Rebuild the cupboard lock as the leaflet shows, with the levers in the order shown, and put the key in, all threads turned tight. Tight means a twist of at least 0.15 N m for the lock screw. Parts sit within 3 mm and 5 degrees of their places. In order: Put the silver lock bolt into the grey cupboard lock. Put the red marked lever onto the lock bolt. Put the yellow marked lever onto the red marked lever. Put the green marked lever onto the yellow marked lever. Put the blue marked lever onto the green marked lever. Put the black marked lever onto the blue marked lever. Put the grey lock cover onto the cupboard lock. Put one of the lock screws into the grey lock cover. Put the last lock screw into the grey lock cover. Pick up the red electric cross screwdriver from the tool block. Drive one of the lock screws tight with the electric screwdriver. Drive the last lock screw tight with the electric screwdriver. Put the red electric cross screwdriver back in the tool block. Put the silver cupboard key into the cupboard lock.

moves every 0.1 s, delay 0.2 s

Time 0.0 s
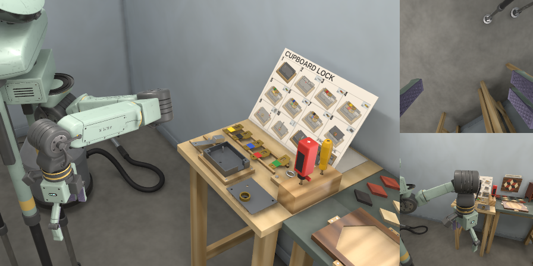C535 R417698437500600500511500599120e466661509

hold
B501498500
B502493500
B505485500
B507478500
B510471500
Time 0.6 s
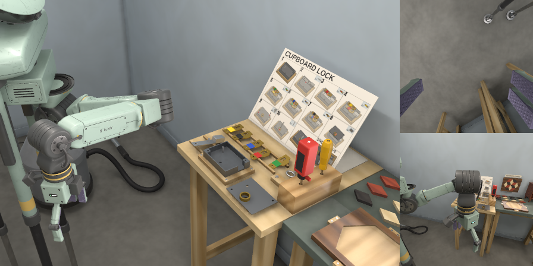C535 R418698434500600500511500599120e468661506

B511466500
B512463500
B513461500
B514460500
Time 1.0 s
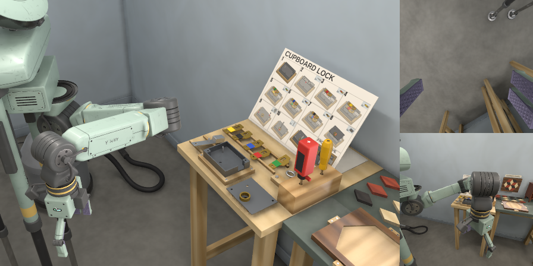C535 R424698421500600500511500599120e474661493

B513460500
B513461500
B511465500
B510470500
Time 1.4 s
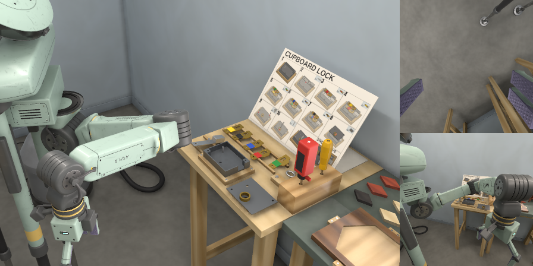C535 R432698405500600500511500599120e482661477

B508476500
B506482500
B504490500
hold
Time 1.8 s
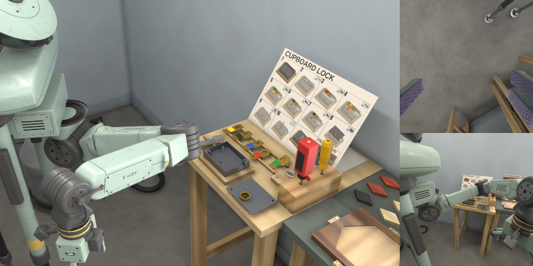C535 R437699394500600500511500599120e486661466

hold
hold
hold
hold
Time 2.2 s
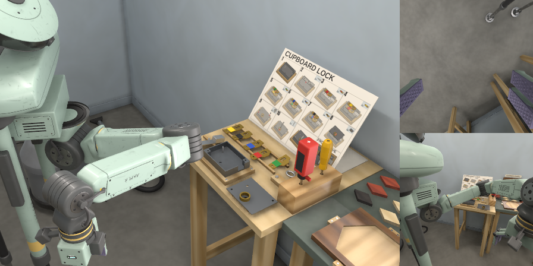C535 R438698394500600500511500599120e487661466

hold
R504501511500493500460e503491516
R510502523500485501460e505483533
R516503535501478502460e508486546
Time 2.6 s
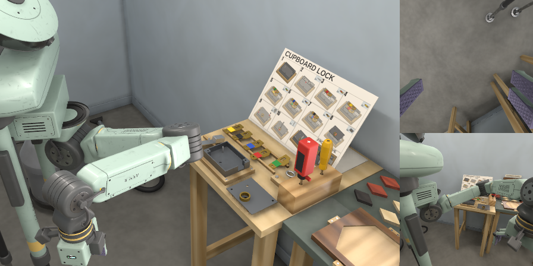C535 R438699395500600500507500600119e487660468

R519505543501473502460e510496553
R521505549501469502460e508499560
R522505552501467502460
R523505553502466503460
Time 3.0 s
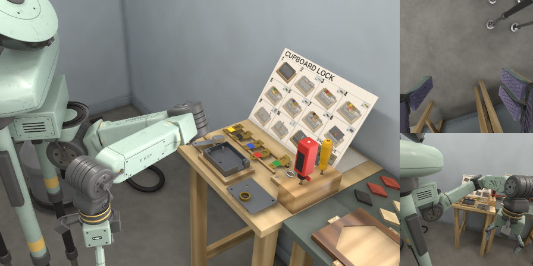C535 R446700412497600500470499595090e491657490

R523506553502466503460
R522506552502467503466
R523505552502466502500
R523505553502466502500
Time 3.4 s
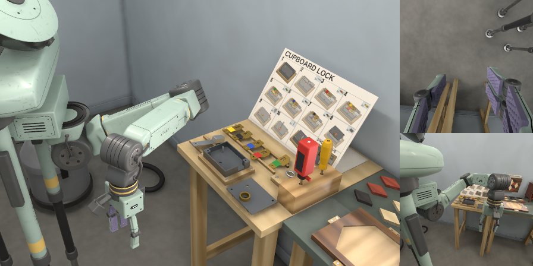C535 R455703435494600499428496569053e489658519

R523505552502466502500
R523506553502466502500
R523506553502467502500
R523505553501466503500
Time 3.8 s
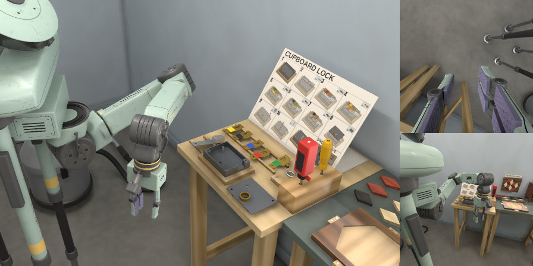C535 R465705457491600497404493526037e476661548

R523505552502467503500
R523505551503467503500
R523506552504467503500
R523505553505467503500
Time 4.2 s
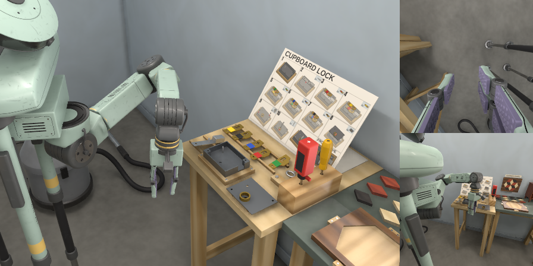C535 R475707479489599494403488477037e457665568

R523506553505467503500
R524505553505466504500
R523505553505466504500
R524505554505466504500
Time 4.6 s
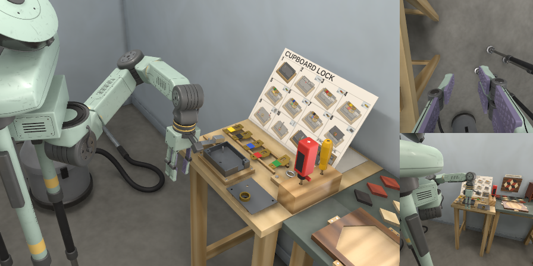C535 R484710501486599494427486434038e440665577

R523506553505467504500
R523506552505467504500
R524506552506467504500
R524505552506467504500
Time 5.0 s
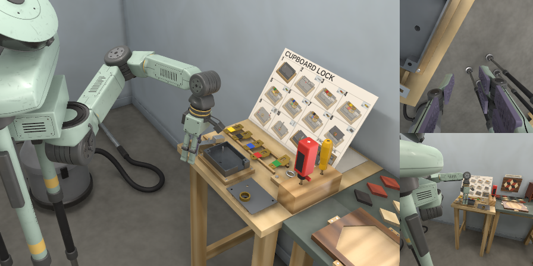C535 R494712524483598492469487406037e431663580

R524505552505467504500
R523505552505468503500
R523506550505468503500
R520506543505472503500
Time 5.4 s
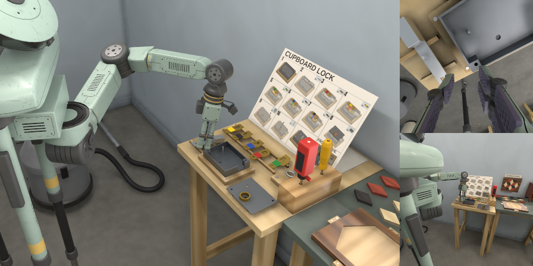C535 R503714546481598490517493402037e429661580

R517506534504478502500
R511510523503485501500
R504514510502493501500
R501510503501497500500
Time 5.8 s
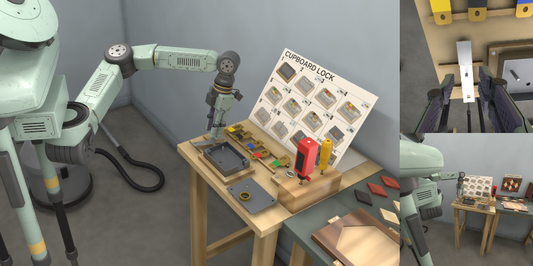C535 R510718562481597488550499413037e432661579

R501504500
hold
R500500499500501500500
hold
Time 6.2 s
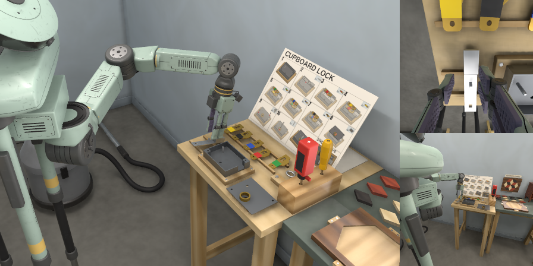C535 R510720562481597488552500415037e432662580

R501500499
R504503498500500501500
R506506496
R504509496
R500509498
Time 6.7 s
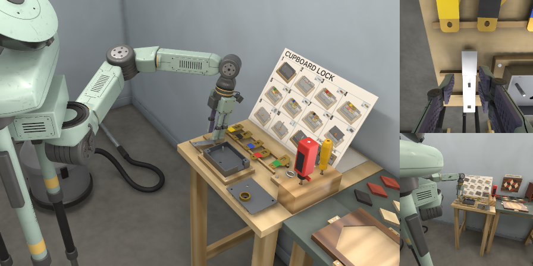C535 R512721561480597488552500414038e434663579

R498510499
R498509499
R499506499
hold
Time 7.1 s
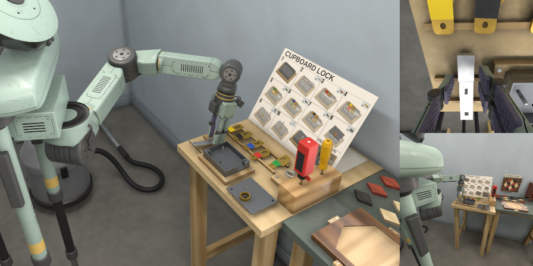C535 R511726561480597488552500414037e434665580

hold
R500500500500500500475
hold
hold
hold
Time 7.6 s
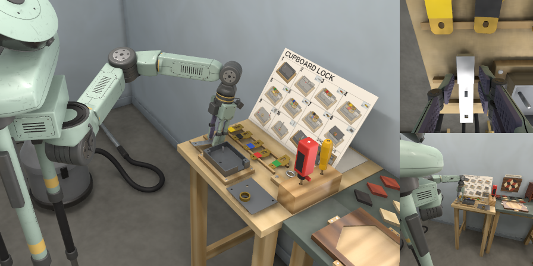C535 R511726561480597488552500414034e434665580

hold
hold
hold
hold
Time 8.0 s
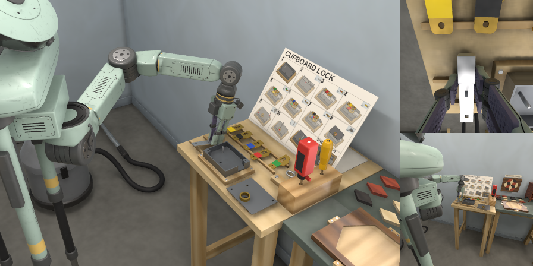C535 R511726561480597488552500414023e434665580

hold
hold
R500488500
R501477498500502500500
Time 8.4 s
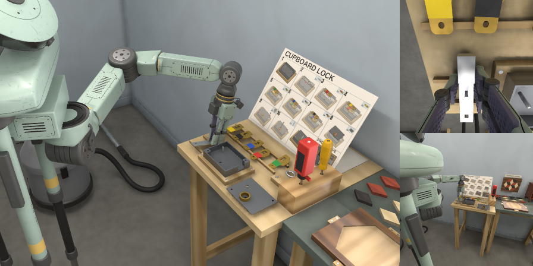C535 R511726561480597488552500414023e434665580

R505472490500512497500
R509475480500524493500
R512484473501532491500
R513492471501535490500e507504499
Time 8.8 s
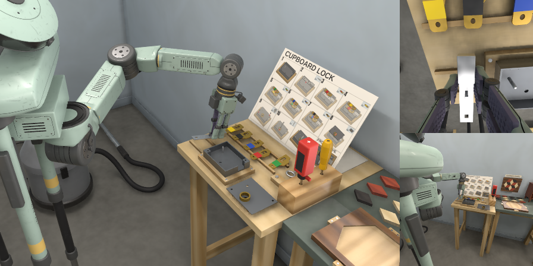C535 R513716556483598491536498407023e435661578

R513496471500536490500
R513496470500537490500
R513496471503536491500
R514496470505537492500
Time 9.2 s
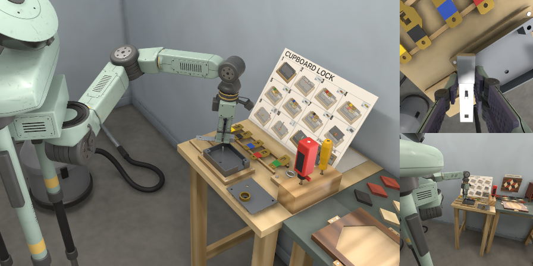C535 R519714544495600498484498401023e438662578

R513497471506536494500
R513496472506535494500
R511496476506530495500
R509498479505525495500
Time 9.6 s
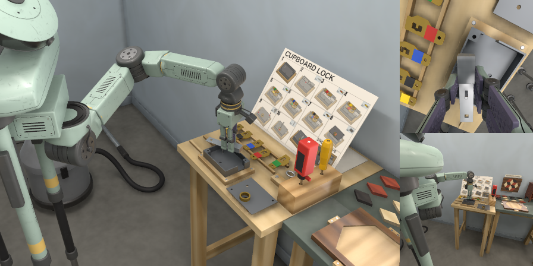C535 R524712532507600507436509424023e444662575

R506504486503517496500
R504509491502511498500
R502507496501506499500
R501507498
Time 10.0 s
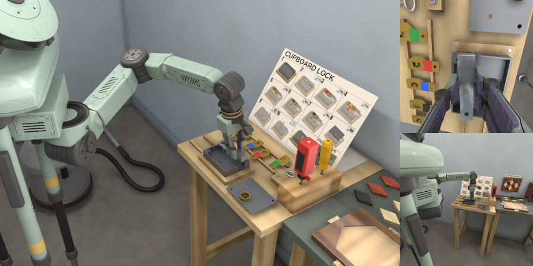C535 R527713525514598510418517445011e447663574

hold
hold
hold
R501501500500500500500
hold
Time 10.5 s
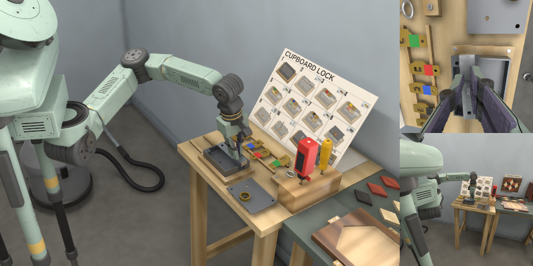C535 R527713525516598510417519448012e447663574

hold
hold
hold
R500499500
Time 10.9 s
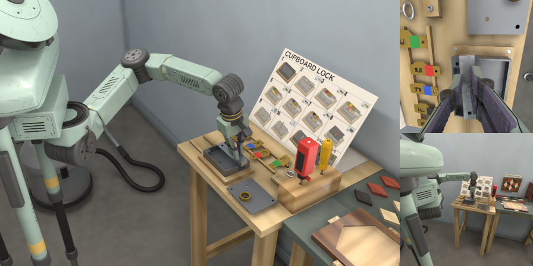C535 R528713524516598510417519448012e447662573

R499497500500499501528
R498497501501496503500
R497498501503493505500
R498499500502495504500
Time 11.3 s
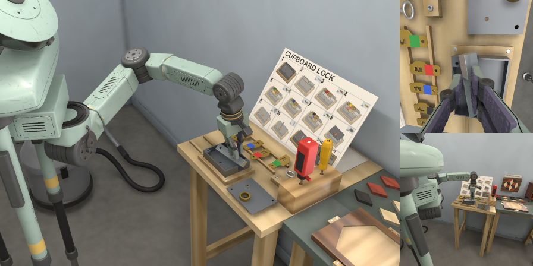C535 R527712524514598511418518446016e448661573

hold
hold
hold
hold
